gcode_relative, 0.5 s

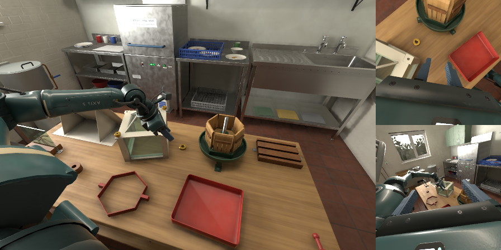R 310 -199 611, 27 96 -7, 96 -27 4, 110. L 473 343 240, 38 -28 -88, -63 -78 -2, 37. Base. Head 30 38. Camera 104 43 650, 68 39 -61, 50 -87 0

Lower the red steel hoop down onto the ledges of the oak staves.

T2 G91 G1 X-95.4 Y60.5 Z-38.2 A0.7 B1.1 C-11.2 S39.8
